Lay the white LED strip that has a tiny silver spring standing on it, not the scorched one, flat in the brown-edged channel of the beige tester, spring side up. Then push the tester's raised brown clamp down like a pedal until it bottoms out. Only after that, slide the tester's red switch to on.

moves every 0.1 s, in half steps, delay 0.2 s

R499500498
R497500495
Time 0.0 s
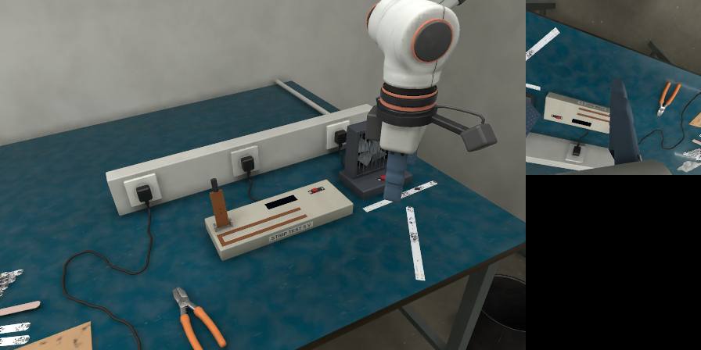C533 R540580358500600500452500412096e591486373

R495498488496506501500
R487496478488512505500
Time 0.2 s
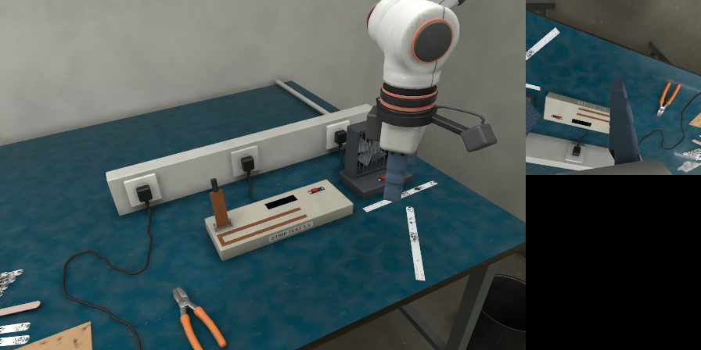C533 R540580357500600500452500412096e591486373

R478494466479520509500
R470492454472530512500
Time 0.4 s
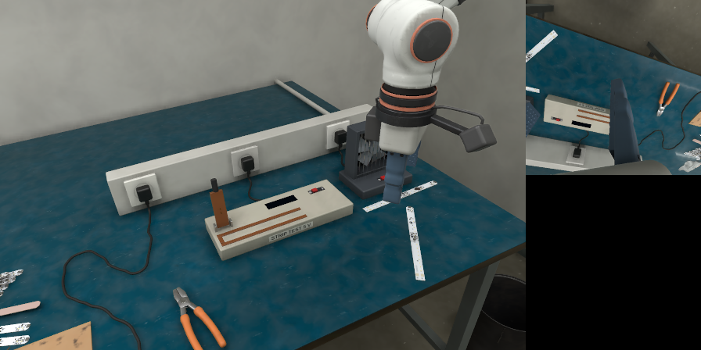C533 R539580356499600497449497414096e590486373

R460484445466538512500
R447474440457546514500
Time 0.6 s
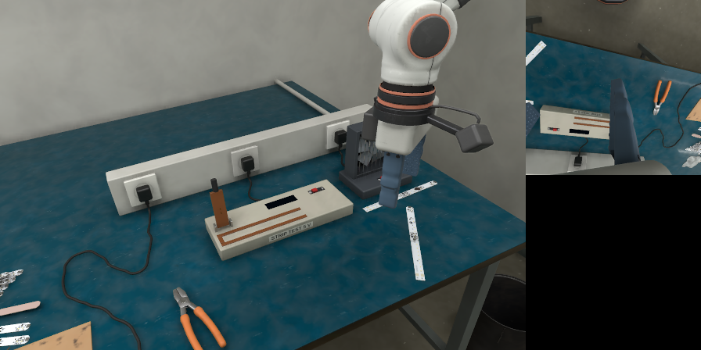C533 R537579352494599489442488420096e592488374

R435462439449556514500
R425450446441564514500
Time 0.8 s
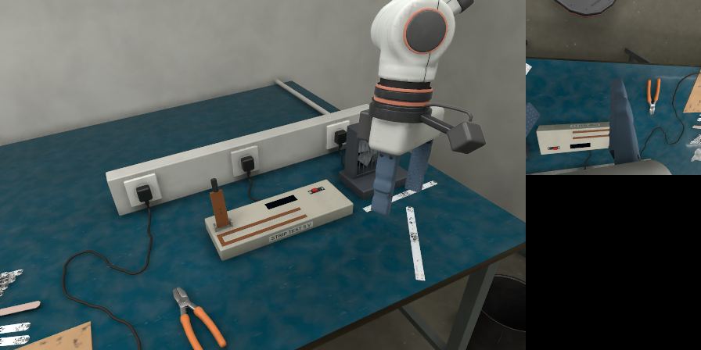C533 R532577346487596477431474432096e593489375

R417438461433572512500
R410430482428580509500
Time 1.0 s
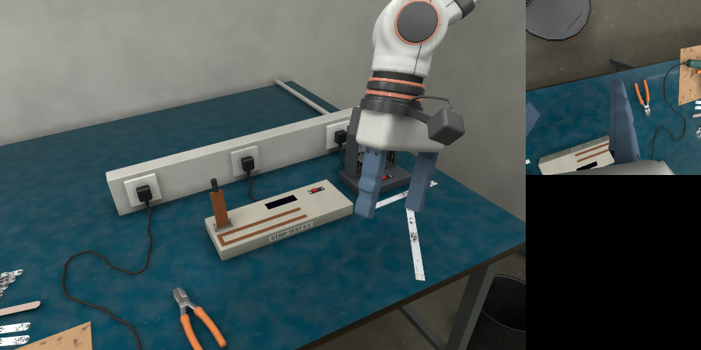C533 R525572340475589462420459456096e594492376

R405424508420586505500
R408424537413590501500
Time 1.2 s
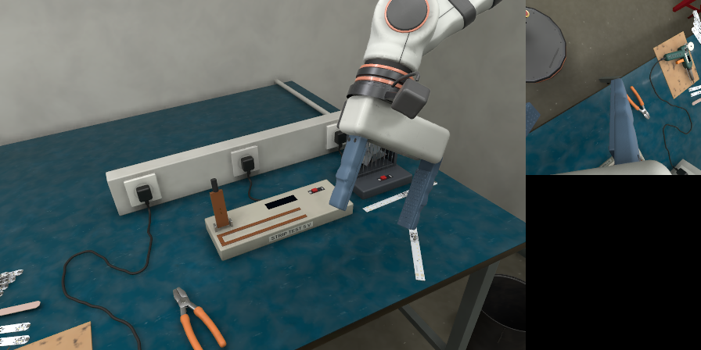C533 R515565336459577450414449492096e597497377

R417434570408594496500
R430452598403596491500
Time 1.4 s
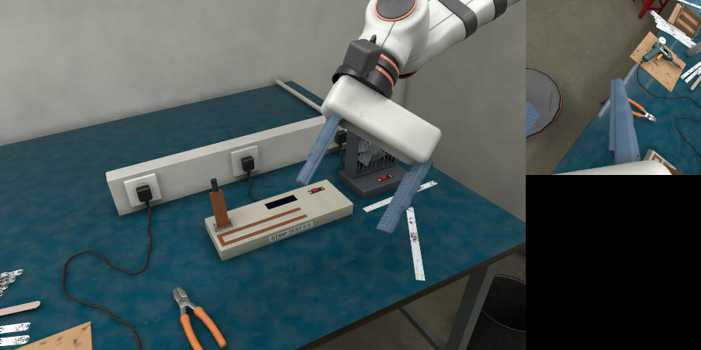C533 R505557339441560446419453536096e599501378

R448478621396596487500
R467510634391594481500
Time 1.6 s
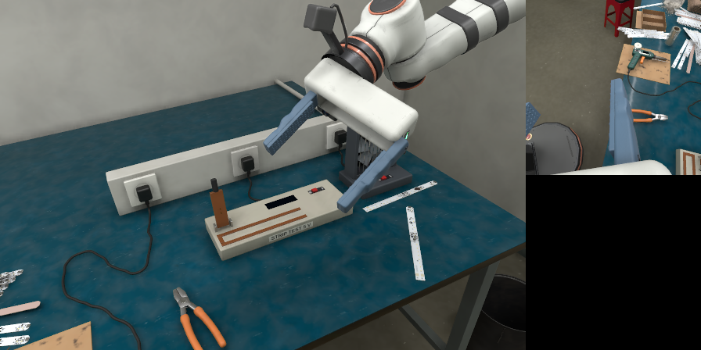C533 R497550348424544452438475575096e602508379

R492544634389590475500
R514580627388588470500
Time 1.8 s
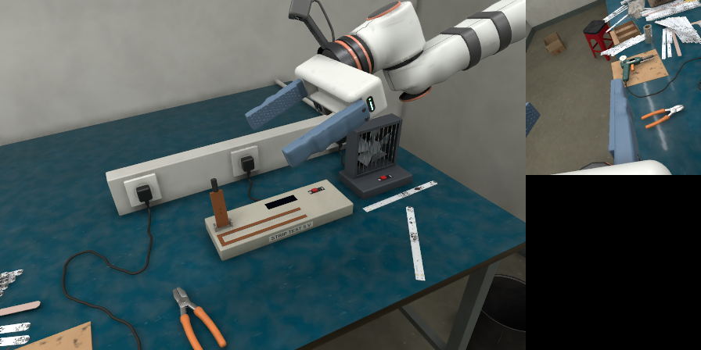C533 R492549362412533466469513594096e605515379

R537614635393590467500e528572480
R569640673422594458500e521568481
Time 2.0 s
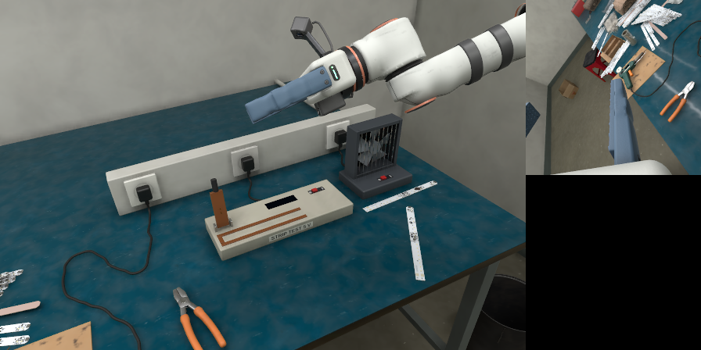C533 R492555376407532483503554584096e608521378

R607640716468588447500e510554484
R644614727503572439500e500540490
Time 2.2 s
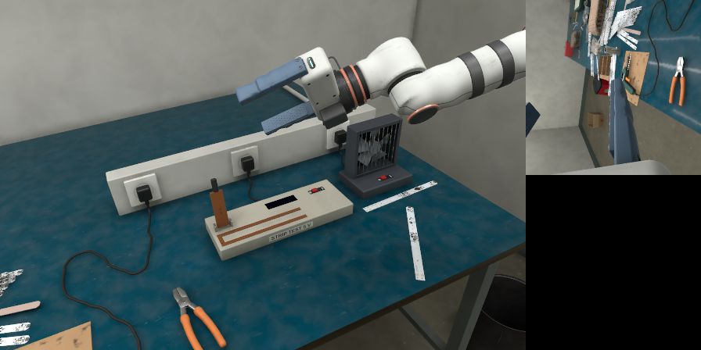C533 R497568393409541501536578552096e611528376

R670586705510558434500e493530496
R682570656501550436500
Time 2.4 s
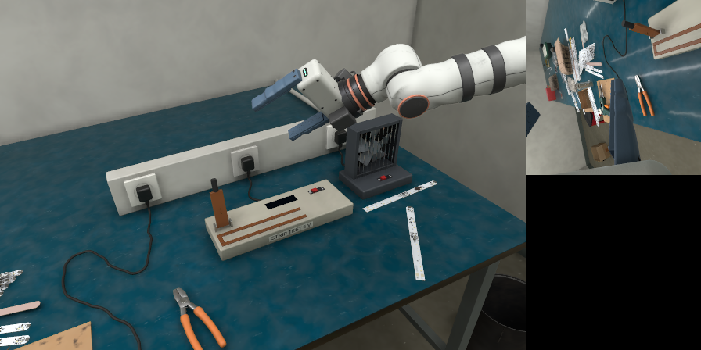C533 R510583417423560523564570531096e612533375

R684562605490542440500
R673554559480534448500
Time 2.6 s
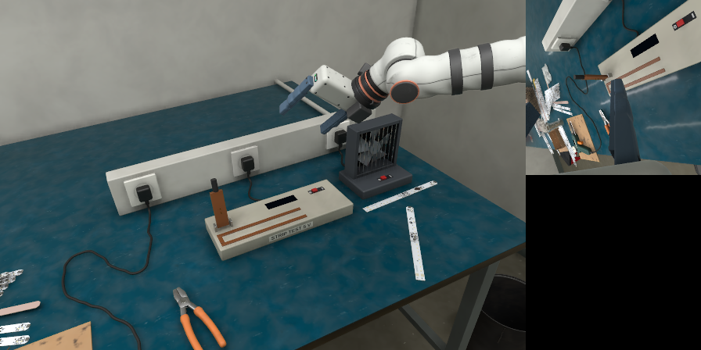C533 R529592438445575537584552518096e612536374

R655548522471528458500
R637542495467522465500
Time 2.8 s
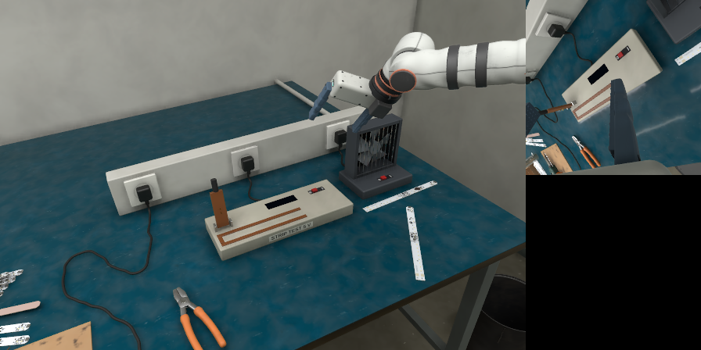C533 R549599447468586538594534502096e610539374

R613536476468516471500
R591528467468512480500
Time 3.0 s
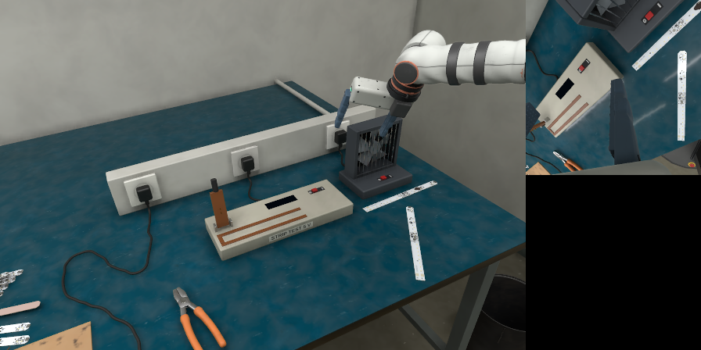C533 R565604449483594530597521490096e609541374

R569520461470510487500
R550514463474508489500
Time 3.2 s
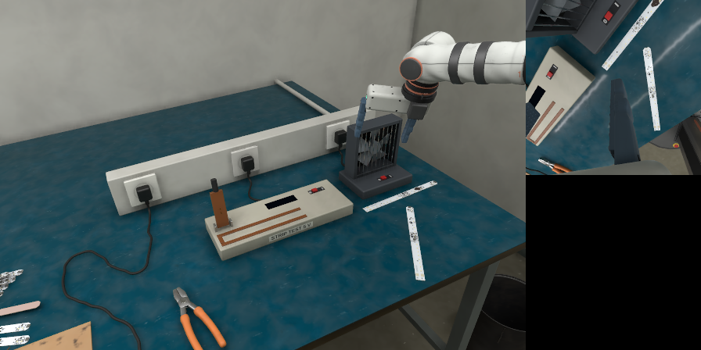C533 R576608446493598519598510483096e608542374

R536508470481504493500
R522504477486502497500
